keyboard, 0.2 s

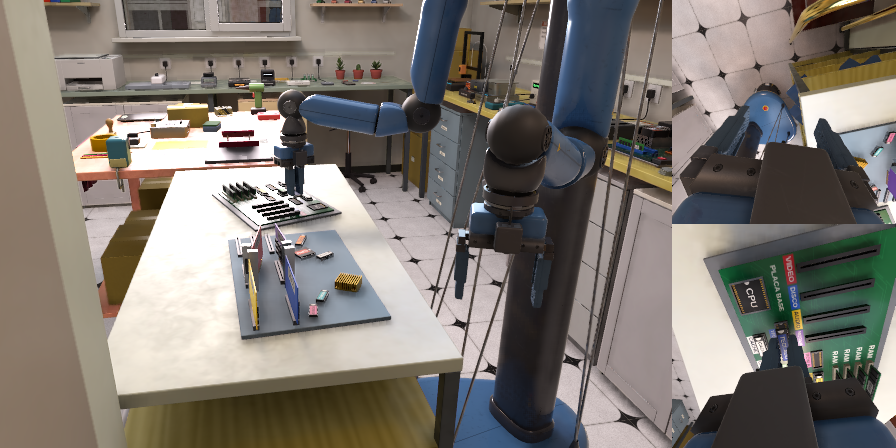R -109 430 1340, 0 100 0, -87 0 -50, 14. L 228 363 660, -1 100 -1, -98 -1 22, 94. Base. Camera 477, 0 37 93, 100 0 0

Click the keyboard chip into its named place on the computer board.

R> f1 w1 q1 x14
